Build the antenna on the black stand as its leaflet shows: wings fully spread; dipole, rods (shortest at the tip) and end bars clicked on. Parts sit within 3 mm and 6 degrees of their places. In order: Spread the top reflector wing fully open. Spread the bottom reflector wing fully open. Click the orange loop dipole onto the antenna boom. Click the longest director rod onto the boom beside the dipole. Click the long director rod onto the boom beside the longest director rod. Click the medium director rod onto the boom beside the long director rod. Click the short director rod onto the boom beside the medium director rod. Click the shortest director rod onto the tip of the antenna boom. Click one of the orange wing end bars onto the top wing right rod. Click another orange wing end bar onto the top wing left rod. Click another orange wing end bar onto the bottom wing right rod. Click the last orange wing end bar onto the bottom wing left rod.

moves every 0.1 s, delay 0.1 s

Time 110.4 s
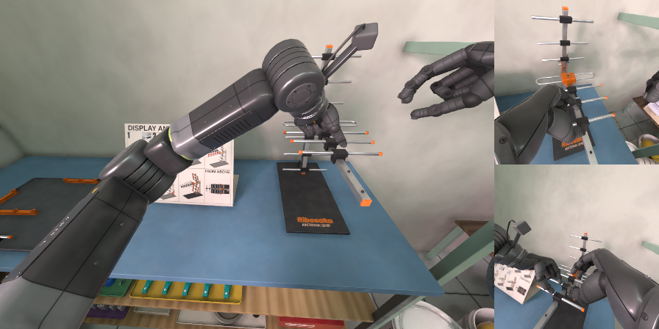C536 R570523327440572535495453588024t515528624i524566625m506566625r490540566l478539559e607576275 L548545342565576495497496400019t515477624i515431625m506456569r490459562l479460556e448549316 E509529

L447493506496492499500t500499500m500500502r500500502l500500502e462502499
L445500506496492499500m500500502r500500502
L447500505497493499500
L446501505496492499500r500500501l500500502
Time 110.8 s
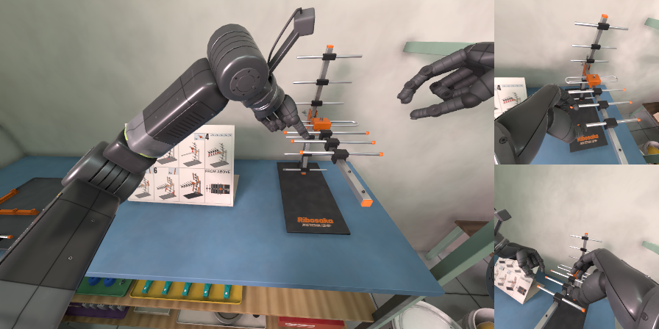C536 R570524327440572535495453588024t515528624i524566625m506566625r490540566l478539559e607577275 L523543345567574500510491401018t516476624i515430625m506457573r490459565l478461558e429551314 E509529

L446500506496492499500
L446499506496492500500
L446500505496492500500
L446500505496492499500l501500500e461503484
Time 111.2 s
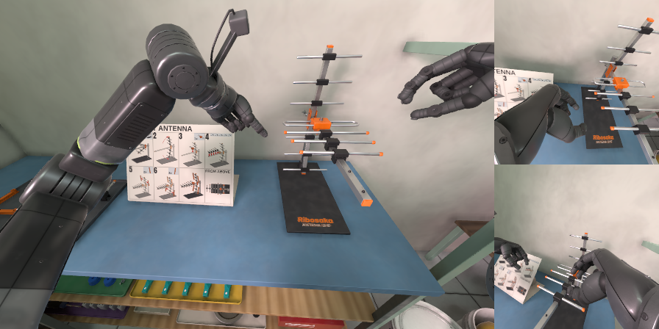C536 R570524327440572535495453588024t515528624i524566625m506566625r490540566l478539559e607577275 L503543348568574503521485403018t516476624i515430625m506457574r490459566l478461559e416553311 E509529

L447500505496493499500e464503483
L446500505497493500500e467505482
L446501505498492500500e468505480
L447503505498492500500e467505477
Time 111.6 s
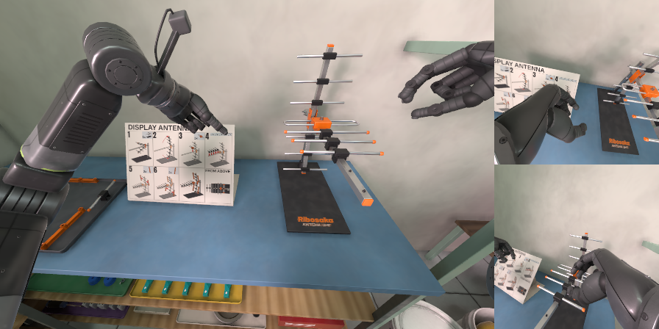C536 R570523327440572535495453588024t515528624i524566625m506566625r490540566l478539559e608576275 L479544351568573508532480407018t516476624i515430625m506457574r490459566l479461559e400555304 E509529

L448504504498493500500
L448504504499493501500
L448505504500494501500
L448507504501494502500
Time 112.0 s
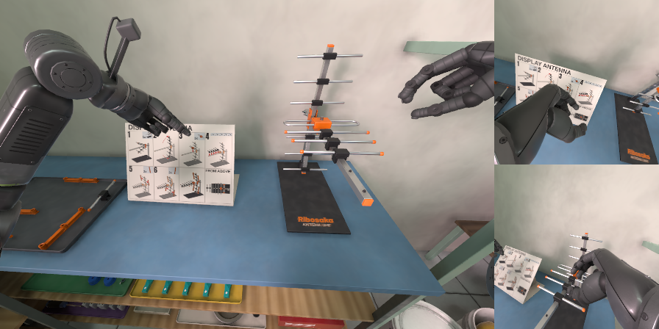C536 R570523327440572535495453588024t515528624i524566625m506566625r490540566l478539559e608577275 L456546354567573514542479412018t516476624i515430625m506457574r490459566l479461559e387557293 E509529

L449507504501493502500
L449507504502493502500
L449509503502494502500
L449509503502494502500
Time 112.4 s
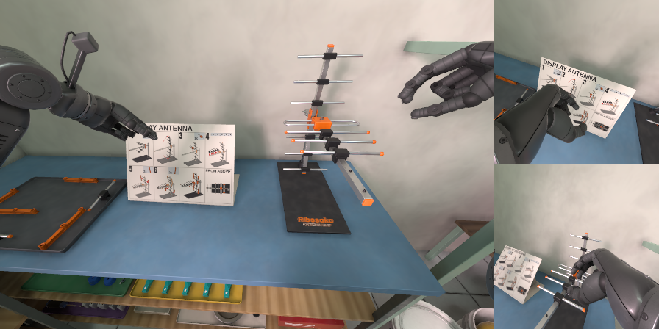C536 R570523327440572535495453588024t515528624i524566625m506566625r490540566l478539559e608577275 L433550356563575522551482416018t516476624i515430625m506457574r490459566l479461559e376560281 E509529

L449509503502494503500
L450509503502494503500
L449509503503494502500
L449509503503494502500
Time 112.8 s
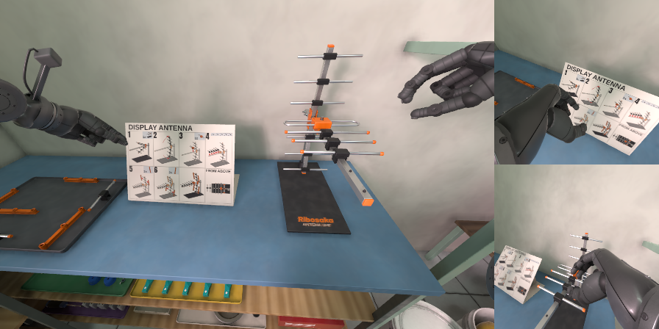C536 R570523327440572535495453588024t515528624i524566625m506566625r490540566l478539559e608577276 L410554359558576529558486420018t516476624i515430625m506457574r490459566l479461559e369560267 E509529

L450509503502494503500
L450509503502494503500
L450509503503493502500
L450510503503493502500
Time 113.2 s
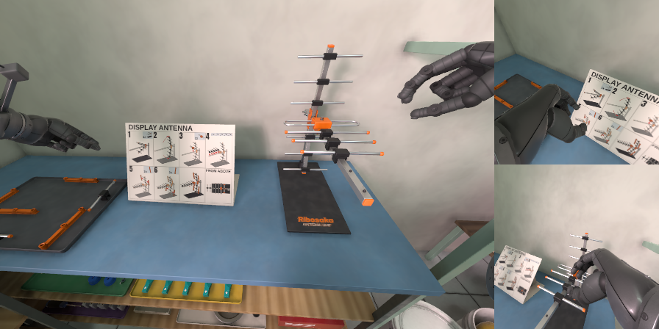C536 R570523327440572535495453588024t515528624i524566625m506566625r490540566l478539559e608577276 L384559361552576538567491426018t516476624i515430625m506457574r490459566l479461559e364556254 E509529

L451511503502492503500
L453515504502489503500
L457519506502486503500
L467522507502484502500
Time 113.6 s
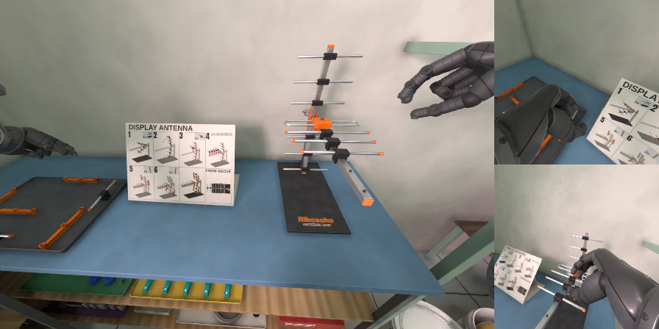C536 R570523327440572535495453588024t515528624i524566625m506566625r490540566l478539559e608577276 L365566363544577546576496435018t516476624i515430625m506457574r490459566l479461559e363555251 E509529

L477524508502482502500
L487524508501481502500
L495525508501482501500
L500525507500482500500
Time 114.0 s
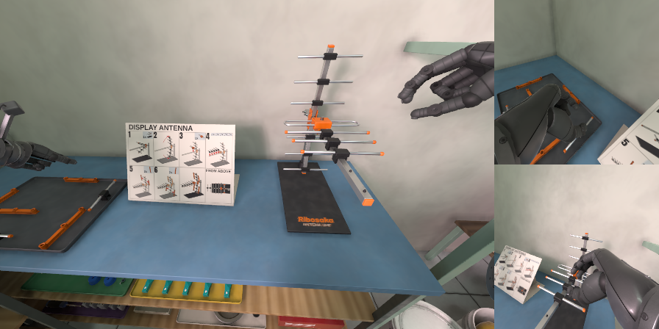C536 R570523327441572535495453588024t515528624i524566625m506566625r490540566l478539559e608577276 L355576368528577557590498457018t516476624i515430625m506457574r490459566l479461559e363555251 E509529

L503526507500481500500
L504527508500481501500e506514520
L504530508500481501500e507513520
L504535507501482501500e509518523
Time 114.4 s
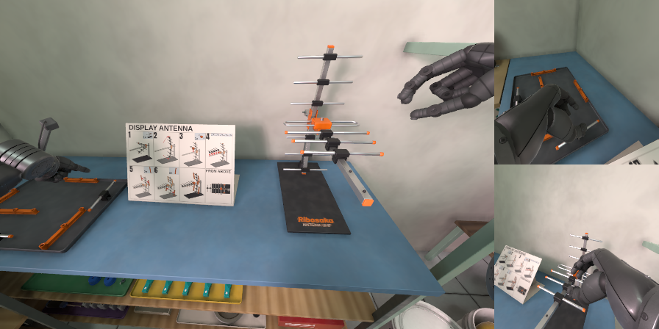C536 R570523327441572535495453588024t515528624i524566625m506566625r490540566l478539559e608577276 L355589372511577563599499484018t516476624i515430625m506457574r490459566l479461559e365561258 E509529

L504541506500485500500e510521522
L503537504500491500500e507514513
L501526501500496500500e504508506
L501513498
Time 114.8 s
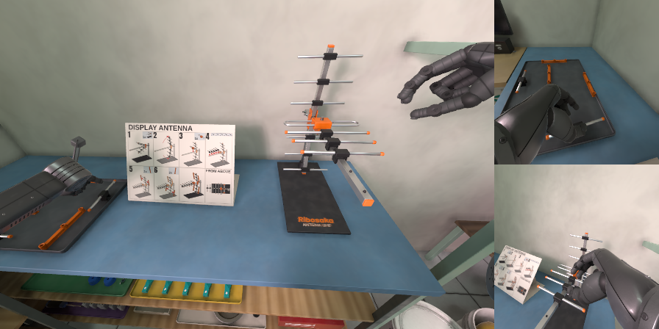C536 R570523327441572535495453588024t515528624i524566625m506566625r490540566l478539559e608577275 L356607374499577564600499503018t516476624i515430625m506457574r490459566l479461559e369569266 E509529

L501503498
hold
hold
L501508500501499501500
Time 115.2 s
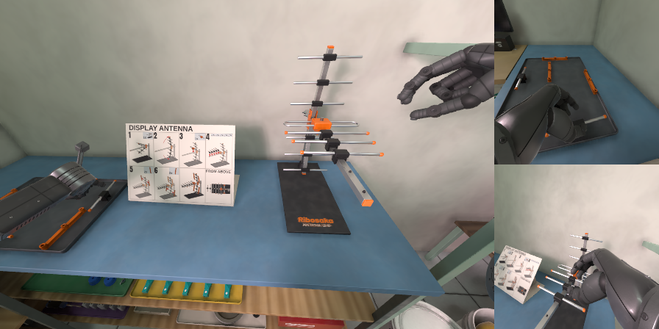C536 R570523327440572535495453588024t515528624i524566625m506566625r490540566l478539559e608577276 L356609374499577564600499503018t516476624i515430625m506457574r490459566l479461559e369569266 E509529

L501517500
L501520500500499501500
L501517500t500498500i500502500
L501515499t500496500i500504500
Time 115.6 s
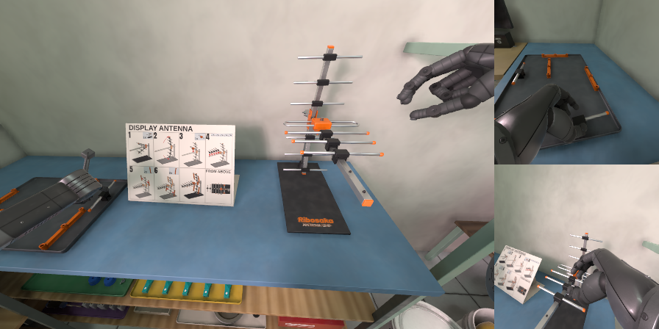C536 R570524327441572535495453588024t515528624i524566625m506566625r490540566l478539559e608577276 L356616375497577564600500504018t516476624i515430625m506457574r490459566l479461559e370571267 E509529

L501510499i500504500
L501504499t500496500i500504500
Lt499497500i500504500
Lt499497500i500504500
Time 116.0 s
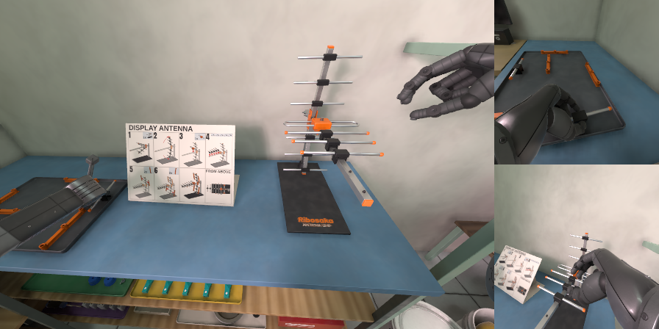C536 R570523327441572535495453588024t515528624i524566625m506566625r490540566l478539559e608577276 L356620375497577564600500504010t515471624i515435625m506457574r490459566l479461559e371573268 E509529

Lt500499500i500502500
Lt501494498i501506498m500500499r500500499l500500499
L501496499t501489497i502511497m500500497r500500497l500500497
L501484499t501487496i502513496
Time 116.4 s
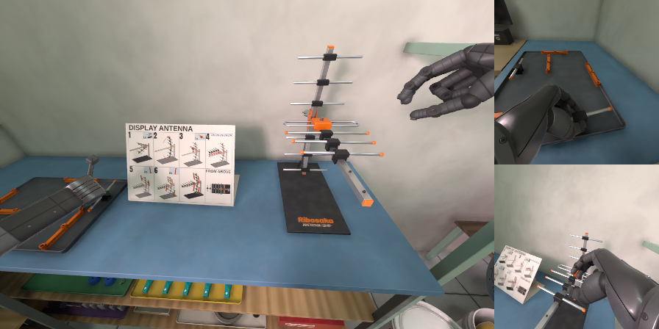C536 R570524327441572535495453588024t515528624i524566625m506566625r490540566l478539559e608577276 L356620375497577564600500504008t515470624i516437625m506457573r490459565l479461559e371573268 E509529

L500470498m500500497r500500497l501500497
L499456494500503500500t501487496m500500497r500500497
L499450488500506500500m500500497l501499498
L497448479501510500500m500500497r500500497l500500498
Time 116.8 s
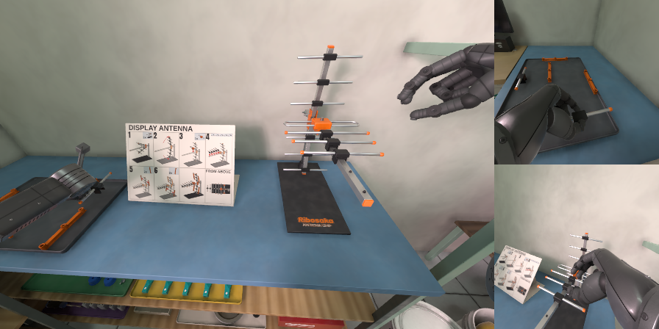C536 R570524327440572535495453588024t515528624i524566625m506566625r490540566l478539559e608577275 L356606373499577564600500501007t515469624i516437625m506457569r490460561l479460555e369570266 E509529

L497451472500514500500
L498452470500516500500i501513496m500500497r500499497l500500498
L501452471500517499500
L508453474499518498500e496477465
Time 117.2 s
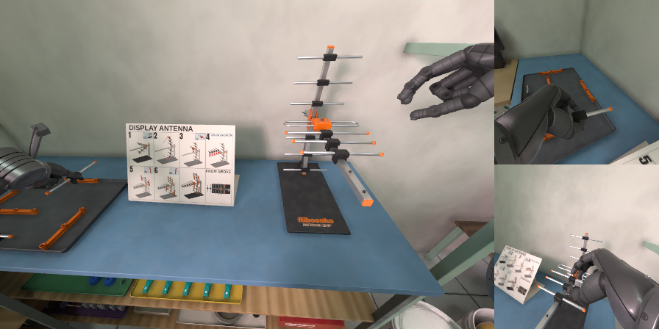C536 R570523327440572535495453588024t515528624i524566625m506566625r490540566l478539559e608577276 L355585362512576563598500481007t515469624i515437625m507457566r491459558l479460553e363556251 E509529

L516455478498519497500m500499498r499499499l500499499e499485474
L525459484498519497500e500492486
L532463490497519496500
L538467495496518495500m500499499r500499499l500499499
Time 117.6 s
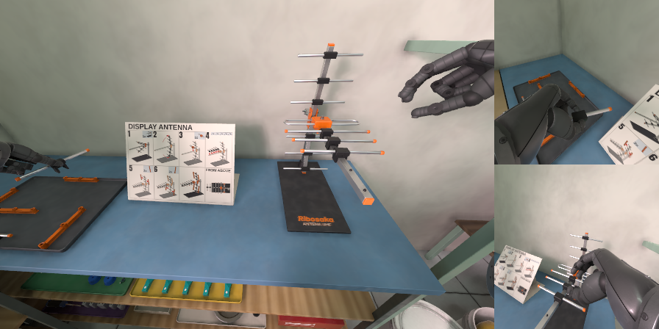C536 R570523327440572535495453588024t515528624i524566625m506566625r490540566l478539559e608576276 L366564353534577553587495452007t515469624i515437625m507456563r490458557l478459552e362548239 E509529

L543471498496518495500
L546473501496518495500
L547475502495517495500
L549476502495517495500e508517544
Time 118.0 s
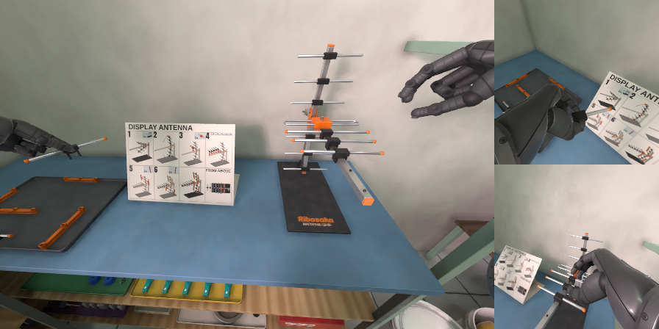C536 R570523327441572535495453588024t515528624i524566625m506566625r490540566l478539559e608576276 L383554352550577539573486433008t515469624i515437625m507455563r490457556l478458551e363552247 E509529

L550477501496516495500e512513542
L551479499497515496500
L552482498498514497500
L553483497499513497500
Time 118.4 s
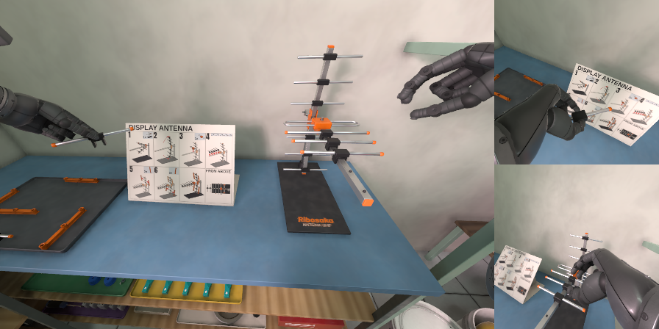C536 R570523327441572535495453588024t515528624i524566625m506566625r490540566l478539559e608577276 L408544351563575519552477418008t515469624i515437625m507455563r490457556l478458551e369559269 E509529

L554486495499512497500
L555489493500511498500
L554491492501509499500
L555493491502508500500
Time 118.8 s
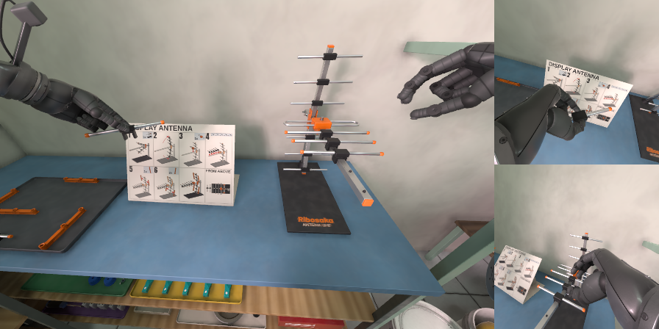C536 R570523327441572535495453588024t515528624i524566625m506566625r490540566l478539559e608577275 L432540348567573508537476410008t515469624i515437625m507455563r490457556l478458551e377559282 E509529

L554495490503507500500e516498521
L554497489503507500500e518496521
L554498489503506500500
L554498489503506500500
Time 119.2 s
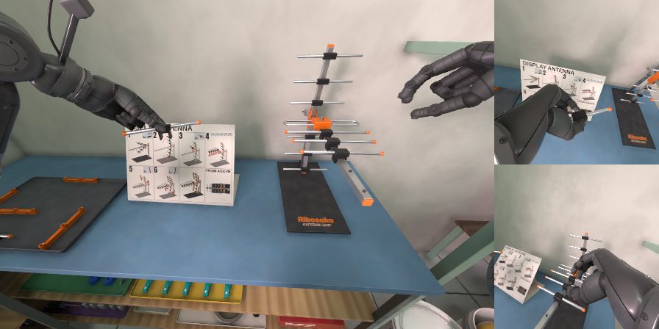C536 R570523327440572535495453588024t515528624i524566625m506566625r490540566l478539559e608577275 L455539344567574505528480406008t515469624i515437625m507455563r490457556l478458551e385558292 E509529

L554499489503506500500
L554499489503506500500
L554499488503506501500
L554498488504506501500
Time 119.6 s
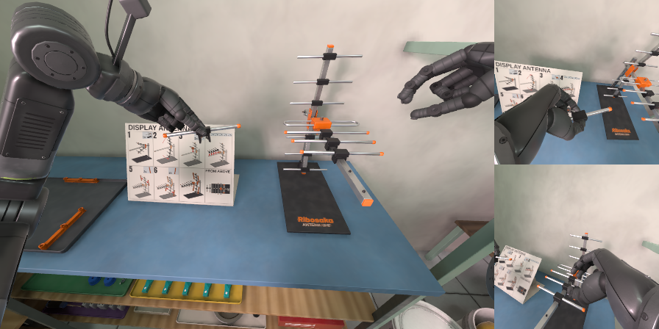C536 R570523327440572535495453588024t515528624i524566625m506566625r490540566l478539559e608577275 L476539340567574502521484404008t515469624i515437625m507455563r490457556l478458551e394557300 E509529

L553498488504505500500
L553499488503505500500
L553499489503506500500
L554498489503506500500e539490514
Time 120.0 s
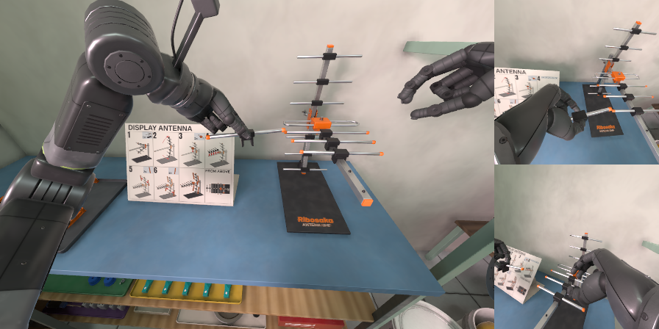C536 R570523327440572535495453588024t515528624i524566625m506566625r490540566l478539559e607577275 L500539335566575500513489401008t515469624i515437625m507455563r490457556l478458551e410554309 E509529

L553498489503505500500e539488511
L553499488504506501500
L553499488504506500500
L553498489503505500500
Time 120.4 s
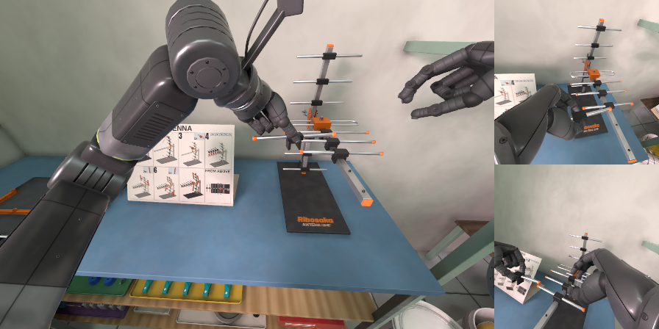C536 R570523327440572535495453588024t515528624i524566625m506566625r490540566l478539559e607576275 L524539330565576498504494400008t515469624i515437625m507455563r490457556l478458551e428549314 E509529

L552499489503505500500
L550507489504505500500
L544515490503505500500e531503499
L527520493502503500500
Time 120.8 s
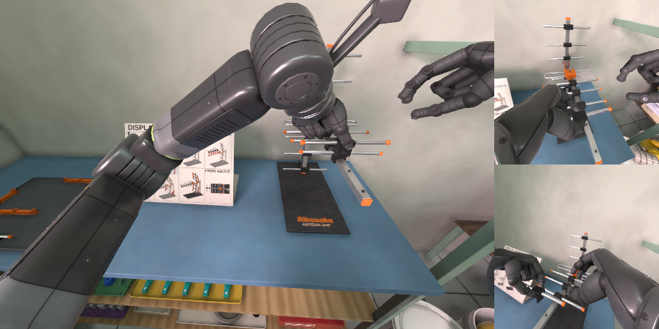C536 R570523327440572535495453588024t515528624i524566625m506566625r490540566l478539559e607577275 L549542325564576496495499400008t515469624i515437625m507455563r490457556l478458551e450547315 E509529

L510522497
L500514499
L498504500500500499500
hold
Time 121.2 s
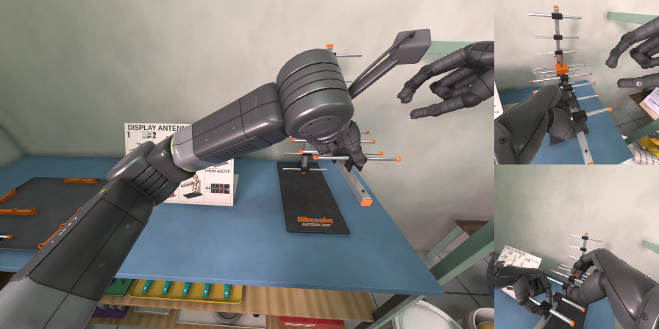C536 R569523327440572535495453588024t515528624i524566625m506566625r490540566l478539559e607576275 L552548325565576496494500400008t515469624i515437625m507455563r490457556l478458551e451550315 E509529

L499499498
hold
hold
L497499499
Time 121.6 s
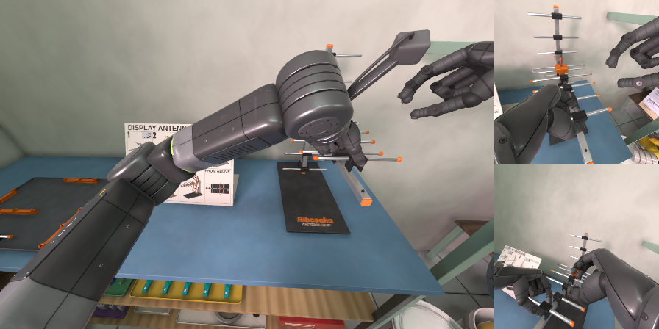C536 R570523327440572535495453588024t515528624i524566625m506566625r490540566l478539559e607576276 L552548325565576496494500400008t515469624i515437625m507455563r490457556l478458551e451550315 E509529

R497498499 L496500499
hold
hold
R498499499
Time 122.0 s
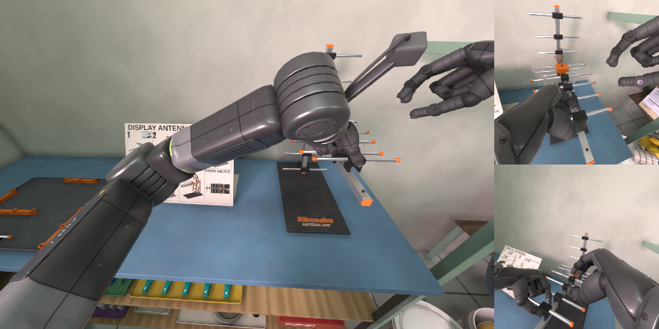C536 R569523327440572535495453588024t515528624i524566625m506566625r490540566l478539559e607576276 L551549325565576496494500400008t515469624i515437625m507455563r490457556l478458551e451551315 E509529

hold
L499500500t501482494i503519493m500500501
L500504503500499501500t503470488i506530486r500500501l500500501
L501508505500498501500t504464483i507535481
L500509503r500499500
L499508500t504466485i507534483l501500499
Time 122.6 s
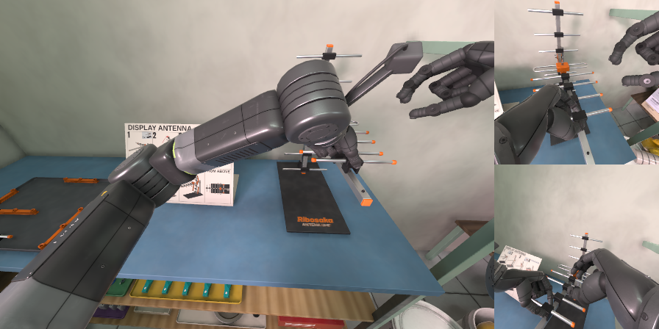C536 R569523327440572535495453588024t515528624i524566625m506566625r490540566l478539559e607576276 L552552326564577497496500400006t515468624i516438625m507455563r490457557l478458552e451552315 E509529

L499507499t504468486i506532484m500500499
L499506499t506461480i508538478
L498505499t506458477i509541475
L498504500t506457476i509541474
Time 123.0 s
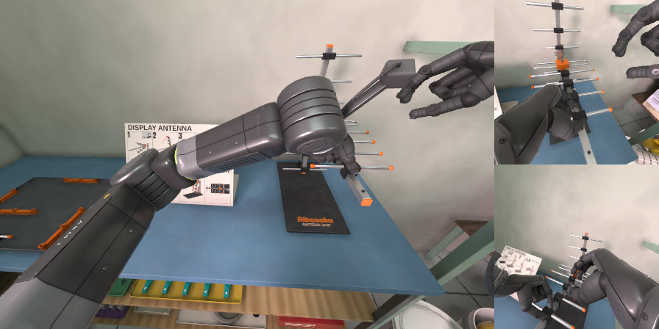C536 R569523327440572535495453588024t515528624i524566625m506566625r490540566l478539559e607576276 L552555326564577497496500400006t515468624i515438625m507455563r490457556l479458551e451554316 E509529

L499506500i509542474
L499509500
L499512500
L499515501
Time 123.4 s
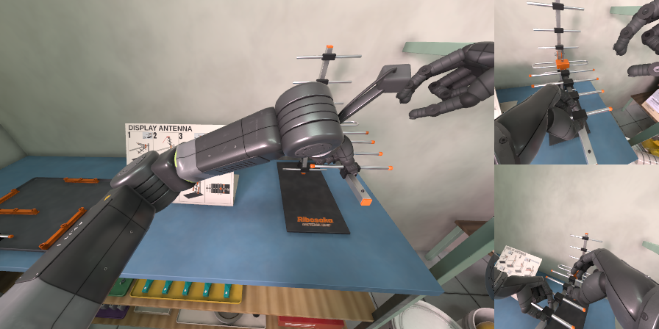C536 R569523327440572535495453588024t515528624i524566625m506566625r490540566l478539559e607577276 L552555327565576498496501400005t516467623i516437625m507455562r490457556l479458551e451555316 E509529

L500518501
L500516501
L500510501
L500503501e501496500
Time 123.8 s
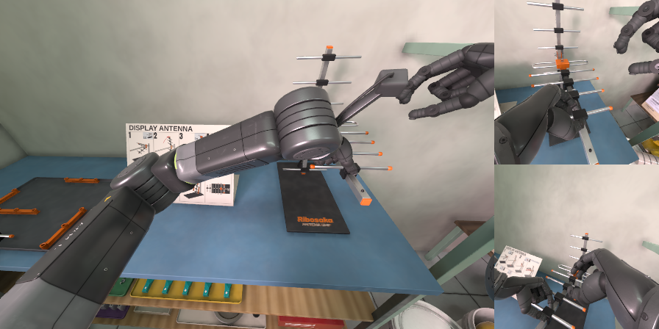C536 R569523327440572535495453588024t515528624i524566625m506566625r490540566l478539559e607577276 L552556327565576498495501400005t517467623i516437625m507455562r490457556l479458551e450556317 E509529

L500497501
L500495501
L499495501
Lt507458476i509542475
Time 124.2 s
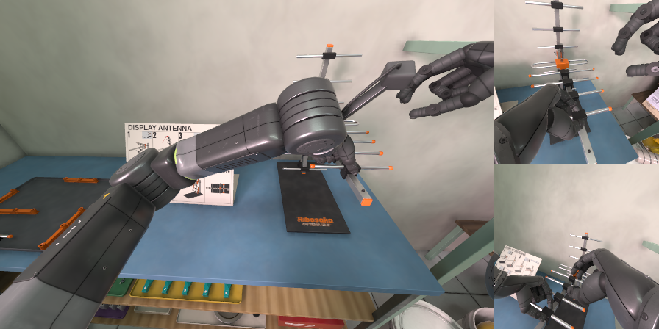C536 R569523327440572535495453588024t515528624i524566625m506566625r490540566l478539559e607576276 L552555326564577497496499400006t515467623i515437625m507455562r490457556l479458551e451554316 E509529

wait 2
L498498501t505471487i506530487
L498499501t501493498i501508498
Lt500501500i500499500
Lt500501500i500498500
